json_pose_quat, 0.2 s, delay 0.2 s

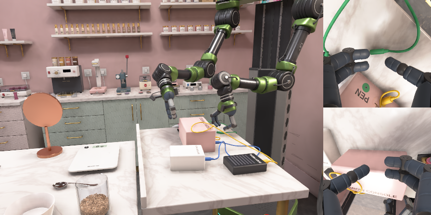R 721 -132 110, 4 31 -95, -66 -71 -26, 23, tips 0 -21 129, 12 20 130, -12 19 130. L 504 -15 30, -2 -26 -97, 10 96 -26, 24, tips 0 21 130, 12 -20 131, -12 -20 130. Base. Camera 1457 500 401, -70 -67 -24, -69 73 -3
{"right": {"position": [0.721, -0.132, 0.110], "rotation": [0.153, -0.923, 0.351, 0.034], "gripper": 0.023, "thumb": [0.000, -0.021, 0.129], "index": [0.012, 0.020, 0.130], "middle": [-0.012, 0.019, 0.130]}, "left": {"position": [0.504, -0.015, 0.030], "rotation": [0.001, -0.052, -0.990, 0.130], "gripper": 0.024, "thumb": [0.000, 0.021, 0.130], "index": [0.012, -0.020, 0.131], "middle": [-0.012, -0.020, 0.130]}, "base": [0.000, 0.000, 0.000]}

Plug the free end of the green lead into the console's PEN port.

{"right": {"middle": [-0.012, 0.020, 0.130]}, "left": {"position": [0.503, -0.015, 0.030], "rotation": [0.013, -0.388, -0.921, 0.034], "index": [0.012, -0.021, 0.130], "middle": [-0.012, -0.020, 0.131]}}
